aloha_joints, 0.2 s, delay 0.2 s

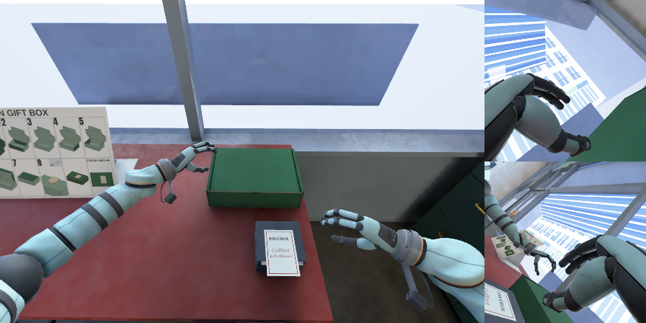R joints -11 52 -3 125 -61 41 91, 352 -193 980, 38 69 -62, 31 53 78, 40, tips 13 13 105, 18 66 105, 3 65 105. L joints 41 40 -40 76 -27 26 72, 604 101 949, 45 -68 -57, -42 40 -81, 52, tips 13 -7 104, 18 -71 105, 4 -72 105. Torso joints 277. Base. Head 0 39. Camera 124 -1 1409, 72 0 -70, 0 -100 0
[0.708, 0.691, -0.698, 1.332, -0.468, 0.456, 1.252, 0.65, 0.013, -0.007, 0.104, 0.018, -0.071, 0.105, 0.004, -0.072, 0.105, -0.189, 0.904, -0.055, 2.185, -1.069, 0.719, 1.581, 0.49, 0.013, 0.013, 0.105, 0.018, 0.066, 0.105, 0.003, 0.065, 0.105, 0.277, 0.000, 0.000, 0.000, -0.001, 0.681]

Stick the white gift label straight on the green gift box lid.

[0.708, 0.690, -0.698, 1.332, -0.468, 0.456, 1.252, 0.64, 0.013, -0.007, 0.104, 0.018, -0.071, 0.105, 0.004, -0.072, 0.105, -0.195, 0.789, -0.087, 1.972, -0.978, 1.165, 1.137, 0.49, 0.013, 0.013, 0.105, 0.018, 0.066, 0.105, 0.003, 0.065, 0.105, 0.277, 0.000, 0.000, 0.000, 0.000, 0.680]
